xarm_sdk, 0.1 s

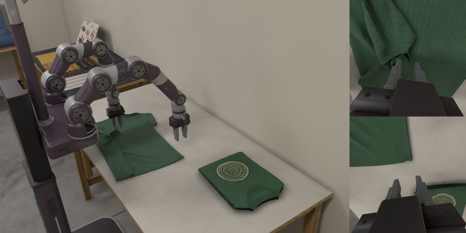R 523 -261 159, 1 0 -100, 100 0 1, 37. L 361 191 66, -1 0 -100, 100 -8 -1, 29. Base. Camera -257 -1529 1137, 44 74 -50, 84 -54 -6
right.set_servo_cartesian([522.5, -261.3, 159.1, 179.7, 0.1, 90.0])
right.set_gripper_position(339)
left.set_servo_cartesian([360.8, 191.3, 65.9, -179.5, 0.3, 85.5])
left.set_gripper_position(266)
base.move(0.0, 0.0, 0.0)

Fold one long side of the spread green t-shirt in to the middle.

right.set_servo_cartesian([522.7, -261.1, 159.0, 179.8, 0.1, 90.0])
left.set_servo_cartesian([362.7, 192.3, 56.2, -179.7, -0.3, 94.0])
base.move(-0.1, 0.0, 0.0)
